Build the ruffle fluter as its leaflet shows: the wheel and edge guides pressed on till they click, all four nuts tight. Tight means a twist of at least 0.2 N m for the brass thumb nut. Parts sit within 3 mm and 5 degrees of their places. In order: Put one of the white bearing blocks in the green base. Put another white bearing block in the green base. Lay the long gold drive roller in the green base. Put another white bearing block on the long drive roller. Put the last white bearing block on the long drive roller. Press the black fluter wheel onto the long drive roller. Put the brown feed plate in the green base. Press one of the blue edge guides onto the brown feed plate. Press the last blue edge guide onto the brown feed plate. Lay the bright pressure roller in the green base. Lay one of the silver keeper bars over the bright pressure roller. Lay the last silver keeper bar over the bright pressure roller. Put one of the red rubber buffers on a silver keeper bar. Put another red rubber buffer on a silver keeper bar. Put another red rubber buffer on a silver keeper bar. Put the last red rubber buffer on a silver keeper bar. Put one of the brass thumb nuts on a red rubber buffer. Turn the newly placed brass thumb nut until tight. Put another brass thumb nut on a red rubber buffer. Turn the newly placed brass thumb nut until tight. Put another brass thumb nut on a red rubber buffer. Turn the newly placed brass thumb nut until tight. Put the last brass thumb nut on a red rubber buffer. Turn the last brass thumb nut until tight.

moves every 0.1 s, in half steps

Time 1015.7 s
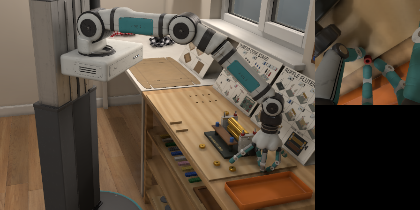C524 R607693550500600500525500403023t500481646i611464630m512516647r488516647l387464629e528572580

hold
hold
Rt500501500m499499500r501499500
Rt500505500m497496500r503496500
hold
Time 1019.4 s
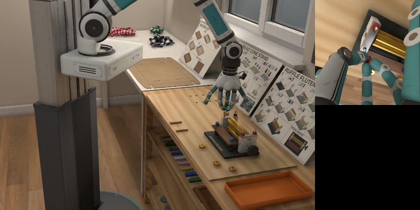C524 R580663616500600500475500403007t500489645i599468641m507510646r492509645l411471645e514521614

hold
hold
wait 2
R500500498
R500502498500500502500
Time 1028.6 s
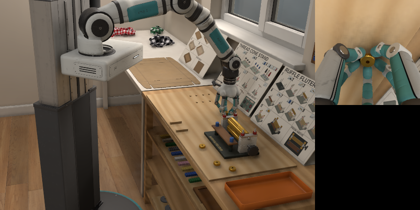C524 R592693672500600499596499471024t500481647i520493647m512516647r488516647l479493647e525557644

Rt500500499i495501500m499499500r500499500l505501500
Rt500500499i499500500l505502500
Rr500500499l502501500
Rt500507497i492503496m495492496r506493496l506502496
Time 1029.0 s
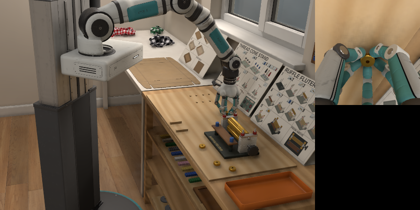C524 R592692672500600499596499471024t500481647i519494647m512516647r488516647l482494647e525557644

Rt500511495i487505493m491488493r509488493l511504493
Rt500511495i486505492m491487492r509488493l512504493
hold
hold
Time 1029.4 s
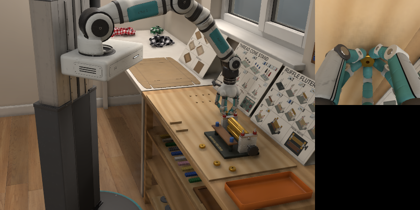C524 R592693672500600499596499471020t500483646i517494646m511515647r489515647l483494646e525557644

Rr508488493
R498496498
R498484498
R498468498500498500500
R499446490500490500500
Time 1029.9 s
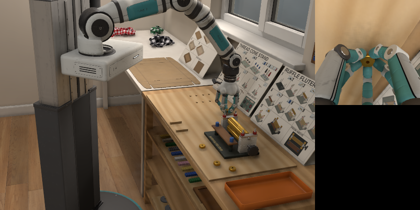C524 R592688671500600499596499473020t500483646i517494646m510515647r489515647l483494646e525555644

R498426476500480500500
R498414456500464500500
R496412438500448500500m492486491l512505493
R497416424500434500500t500511494i485506491m491485490r510486491l514506492
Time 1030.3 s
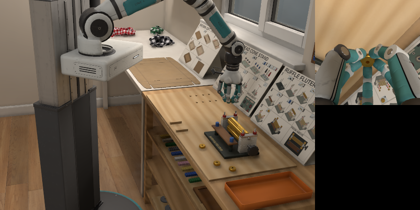C524 R592670661501600500600499504020t500482646i517494646m511515647r489515647l483494646e521540638

R498422416500426502500t500513494i483506490m490484489r511485490l515506491
R498444414500424502500t500513493m489483489r511484489l516507490
R498466414500424500500
R498484414498424500500i483507490
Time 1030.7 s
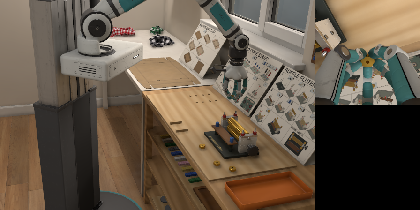C524 R592660642501600501582499558020t500483647i517494646m510515647r489515646l483494646e518529627

R495494412498424500500
R495500412500422500500
R495498412500422500500
R496496414498424500500
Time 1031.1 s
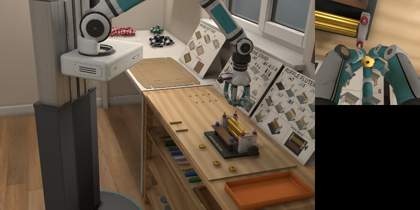C524 R592660623500600501536499593020t500483646i517494646m510515647r489515646l483494646e518527618

R496498414498424500500
R498498414500422500500
R497498412500422498500
R497496412500424498500
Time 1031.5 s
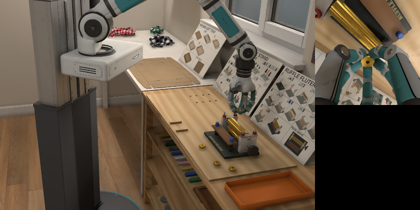C524 R591660604500600501479499598020t500483646i517494646m510515647r489515646l483494646e518527608

R496496414500424500500
R496498414500422500500
R496500414500424500500
R496500422500432498500
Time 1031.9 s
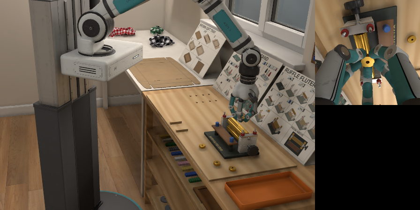C524 R591660585499600502430498571020t500483646i517494646m510515647r489515646l483494646e518528599

R498502434498442498500
R498508454498458500500
R497512470500474500500
R496508484500486500500t500511494i486507491m491485490r509486491l513506492
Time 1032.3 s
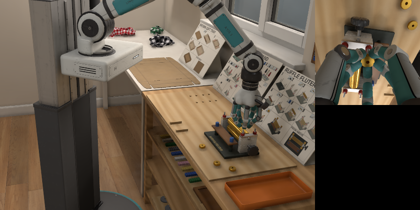C524 R591663576499600501413499549020t500483646i517494646m510515647r489515647l483494646e518530594

Rt500509496i488506494m493487492r507488493l511505494
hold
hold
R498498500i487506493
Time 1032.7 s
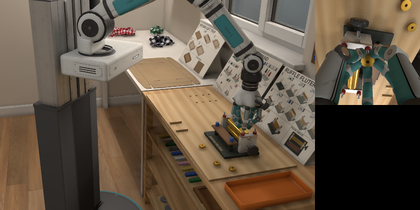C524 R591663576499600501412499548020t500482647i518495647m511515647r489515647l483494646e518531593

R498500500
R498502498500502498500
R498502498
R496502498
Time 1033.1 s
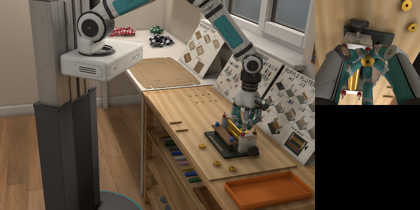C524 R591663576500600501413499549020t500482647i518495647m511515647r489515647l483494646e519531593

R496504500
R498508500
R498508498
R498508498
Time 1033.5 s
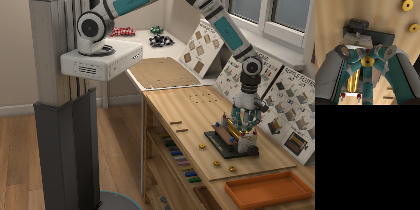C524 R591665576500600501413499549020t500482647i518495647m511515647r489515647l483494646e519532593

R498510500t500510495i487505492
R498510500
hold
R498502500i486505492m491487492r508488493l512505493
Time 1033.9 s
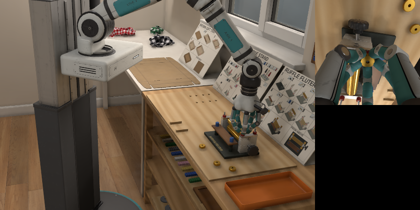C524 R591668576500600501413499549020t500482647i517494646m511515647r489515647l483494646e520533593

R498500500t500511494m491486491r509487492
Rt500512494i484506491m490485491l513506492
Rt500513493i483507490m489484489r510485490l515506491
Ri482507490m489483489r510484490l516506491
R498500500500504500500
R498500500500538498500
R498500500500580498500
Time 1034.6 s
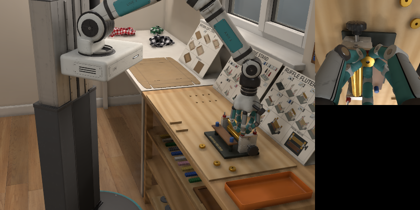C524 R591668576500600500424500565020t500483647i517494647m511515647r490515646l483494646e520533593

R498500500500600500500
R498500500500604500500i482508489
R498500500500604500500
R498500500502604500500
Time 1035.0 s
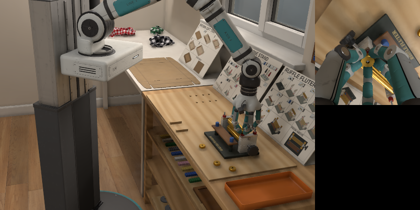C524 R591668576500600500491500600020t500483647i517494647m511514647r490515646l483494646e520533593

R498500500502604498500
R498500500500604500500
R498500500500604500500
R498500500500606500500
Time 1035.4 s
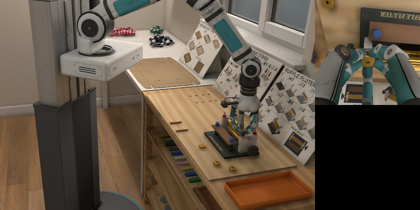C524 R591668576500600500563500578020t500483647i517494647m511514647r490515646l483494646e520533593

R498500502500606500500
R498500500502604500500
R498500500502604500500
R498500500500604500500
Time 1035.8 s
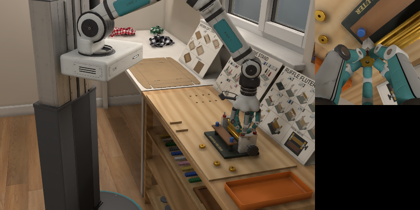C524 R591668576500600500599500510020t500482647i517494647m511514647r490515646l483494646e520533593

R500500500500604500500
R500500500500604498500
R498500500500604498500
R498500500502604500500
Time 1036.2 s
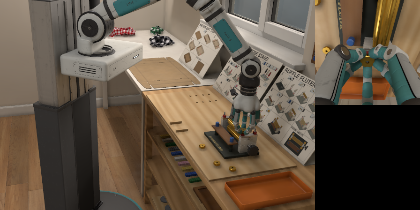C524 R591668576500600500578499438020t500483647i517494646m510514647r489515647l483494646e520533593

R500500500502604500500
R500500500500604500500
R498500500500604500500
R498500500500606498500
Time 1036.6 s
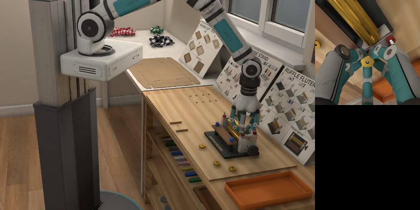C524 R591668576500600500512500401020t500483647i517494646m510515647r489515647l483494646e520533593

R498500498500606498500
R498500500502604500500
R498500500502604500500
R498500498500604500500
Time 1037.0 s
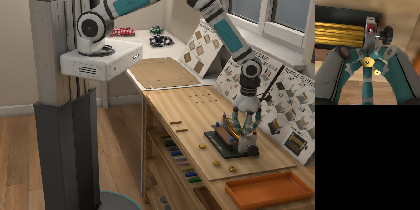C524 R591668576500600500438500421020t500483647i517494646m510515647r489515647l483494646e520533593

R498500500500604500500
R498500500500604498500t501513493i483508489r509484490l516507490
R498500500500604498500
R498500500500596500500
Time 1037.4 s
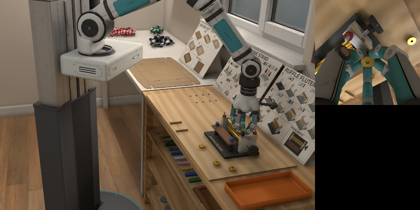C524 R591668576500600500401500486020t500483647i517495646m510515647r489515647l483494646e520533593

R498500500502560500500
R498500500500522500500
hold
hold
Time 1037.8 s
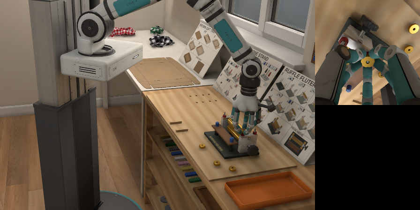C524 R591668576500600500400500504020t500483647i517495646m510515647r489515647l483494646e520533593

R498498498
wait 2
R498498500
Rt501511494i485506491m491486491r508486492l514506492
Rt500505498i493503497m496494497r504494497l506503497
R498500500t500499500i500501500m500500501r499500500l499500500
Ri501500500m500500499
R498498500502496500500m500500499r499500499
R498496500502464500500t500499499i500500499m500500499r500500499l499500499
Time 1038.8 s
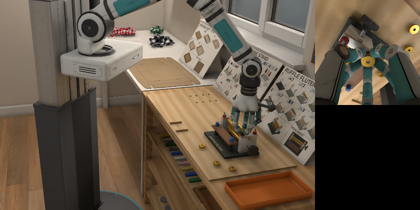C524 R591668576500600500400500499024t500481647i519494647m512517647r488517647l482494646e520533593

R498490498500422498500t500498500i501499500m501501500r499502500l498499500
R496488498500400498500t500495500i504498499m503503499r497504500l495498500
R496494498500396500500r498503500
R498498498500396500500i502499500r499501500l498500501
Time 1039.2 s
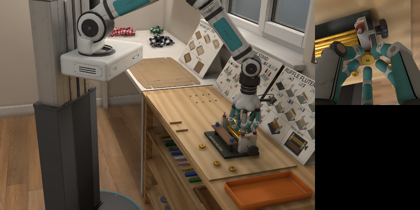C524 R591666576500600500426500432032t500476647i522493646m514519646r486520647l477492646e519532593

R498498500500398500500m501500500
R498498500500398500500
R498498498500396500500m500499500
R498498498500398500500
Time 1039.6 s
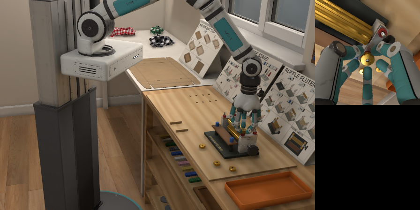C524 R591666576500600500495500400032t500476647i522492647m515519646r486519647l477493647e520532593

R498498498500398500500
R498498500500396498500
R496498500500396498500
R496498498500398500500
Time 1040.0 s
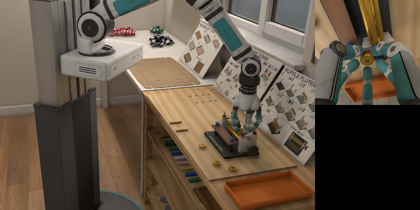C524 R591666576501600500567500426032t500476647i522492647m514519646r486519647l477493647e519532593

R498498498500398500500
R498498498500398500500
R498498500498398500500
R498498500498396500500
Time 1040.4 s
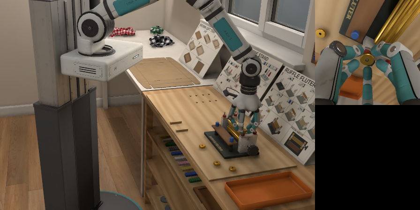C524 R591666576500600500600500493032t500476647i522492647m514519646r486519647l477493647e519532593

R498498500500396500500
R498498498500398500500
R498498498500398500500
R498498498500398500500
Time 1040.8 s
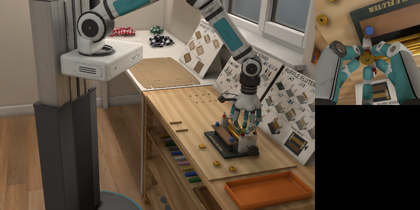C524 R591666576500600500576500565032t500476647i522492647m514519646r486519647l477493647e520532593

R498498498500398500500
R496498500500396500500
R496498500500396500500
R498498498500398498500
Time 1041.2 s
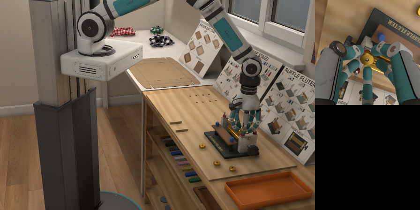C524 R591666576500600500508500600032t500476647i522492647m514519646r486519647l477493647e520532593

R498498498500398498500
R498498498498396500500
R498498500498396500500
R498498500500398500500
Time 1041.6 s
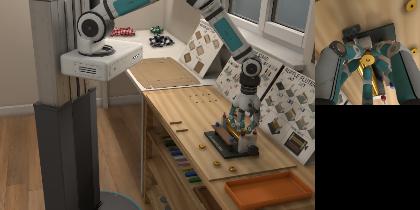C524 R591667576500600500435500576032t500476647i522492647m514519646r486519647l477493647e520532593

R498498498500406500500
R498498498500440500500
hold
hold
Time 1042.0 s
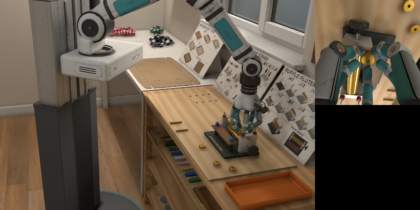C524 R591667576500600500412500548032t500476647i522492647m514519646r486519647l477493647e520532593

hold
R496502498t500504500i497501500m498498500r502497500l504501500
R496504498t500505500i495502500m497497500r503496500l506502500
R496504498t500505500i495502500m497496500r503495500
Rt500505500i495502500m497496500r503495500l506502499
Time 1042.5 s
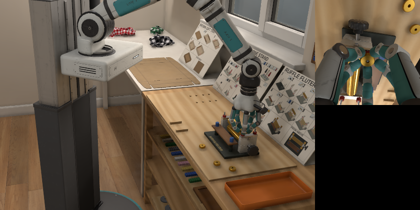C524 R591667576500600500413500549024t500480647i519494647m512517647r488516647l481494648e520533593

Rt500501500i499500500m497496500r502497500l501500499
R498498498500508500500t500504498i494502497m497496498r504495497l507502497
R498500498500546500500t500509495i487504493m493491494r508490493l514504493
R498500500500584500500t500513492i482506489m490486489r511484488l520506488
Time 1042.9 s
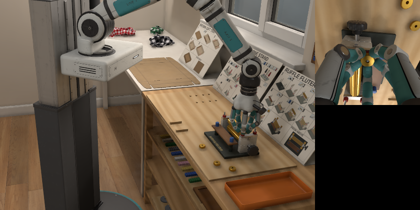C524 R591667576500600500421500561021t500482647i518494647m511515647r490515647l482495647e520533593

R498498500502600500500t500513493i482507489m489486489l520506488
R498498498502604500500l519506489
R496498498500604500500l518506489
R496498500500602500500r509484489
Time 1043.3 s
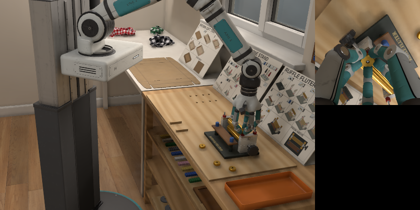C524 R591668576500600500486500599020t500483646i517494646m511515646r490515647l483495647e520533593

R498498500500602500500m490486490
R498498500500604500500
R498498500500604500500
R498498500502602500500
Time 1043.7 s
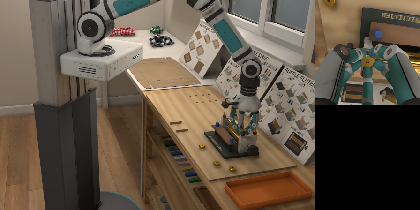C524 R591668576500600500559500581020t500482646i517493646m511515646r490515646l483494647e520533593

R498498500502602500500
R498498500500604500500
R498498500500602500500i483509489l518507489
R498498500500602500500
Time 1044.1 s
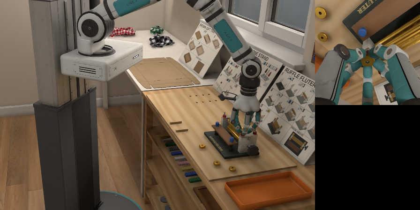C524 R591668576500600500599500516020t500482646i517494646m511515646r490515646l483494647e520533593

R498498500502604500500
R498498500502604500500
R498498498500602500500
R498498498500602500500
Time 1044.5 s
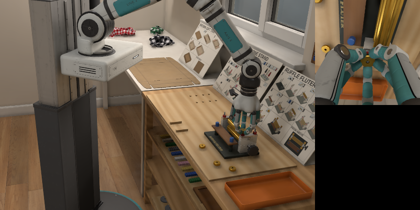C524 R591668576500600500582500442020t500483646i517494646m511515646r490515646l483495647e520533593

R498498498500604498500r509483489
R498498498500604498500
R498498498500602500500
R498498498502602500500
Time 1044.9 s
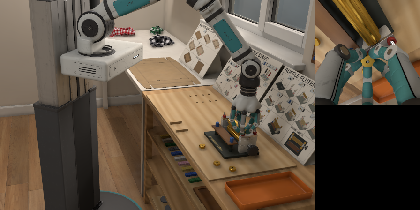C524 R591668576500600500518500402020t500483646i517494646m511515646r489515646l483494647e520533593

R498498498500602500500
R498498498500604500500
R498498498500604500500
R498498498500602500500
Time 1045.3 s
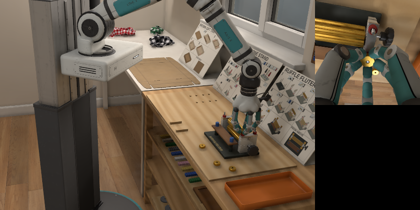C524 R591668576500600500443500418020t500483646i517494646m511515646r489515646l483494647e520533593

R498498498500602500500
R498498498500604500500
R498498498500604500500m491485490r509483489l518508489
R498498498500590500500
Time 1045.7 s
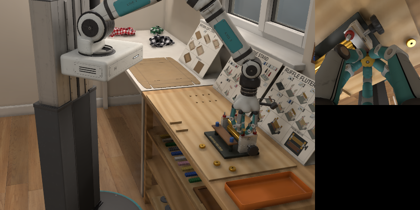C524 R591668576500600501402500481020t500483646i517494646m511515646r489515646l483494647e520533593

R496498500500550500500
hold
R498498498500502500500
Rt500509495i487507493m493488493r507486492l514507492
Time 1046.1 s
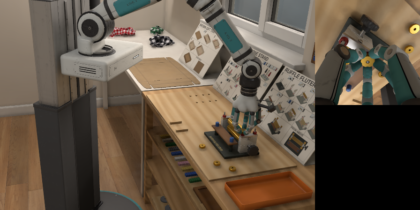C524 R591668576500600501400500504020t500483646i517494646m511515646r489515646l483495647e520533593

Rt500508496i489506494m494489494r505487493l512506493
Rt500505497i493504496m496493496r504492496l508504496
Rt500501499i498501499m499498499r501498499l502501499
Rt500500499i500500499m500500499r500500499l500499500
R496496500t500499500i500500499m500500499r500500499
R496494500500486498500i501500500m500500499r500500499l500500499
R498492500500446498500m501501500r499501500l499500499
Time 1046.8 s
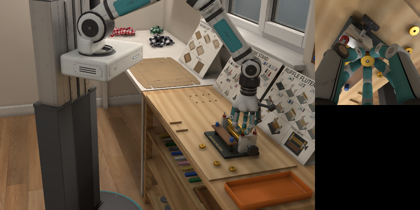C524 R591667576501600501400501494024t500480646i519494647m512517646r488516646l481494647e520533593

R498490498500410500500t500497500i503499500m502503500r498503500l497499499
R498492498498396500500t500496500m503503500l497499500
R498496498500396500500m501502500l497499500
R498498500500398500500t500499500
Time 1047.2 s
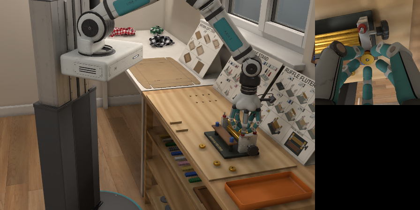C524 R591666576500600500432500426031t500477647i522493647m514519646r486519646l478493647e520532593

R498498498500398498500
R496498500500396498500
R496498500500398500500
R498496500500398500500
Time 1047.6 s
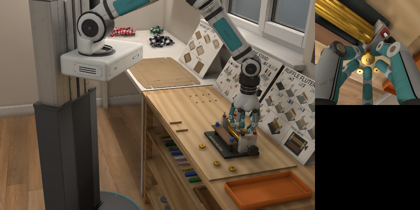C524 R591666576500600500503500400031t500477646i522493647m514519646r486519646l477493647e519532593

R500498498500396500500
R498498498500396500500
R498498498500398500500
R498498498500398500500
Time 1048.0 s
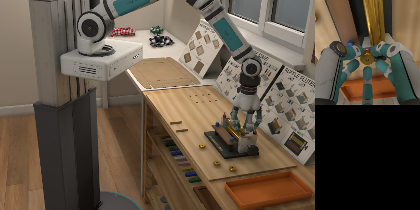C524 R591666576500600500573500431031t500477646i522493647m514519646r486519646l477493647e519532593

R498498498500398500500
R496498500500398498500
R496498500500396498500
R498498498500396500500
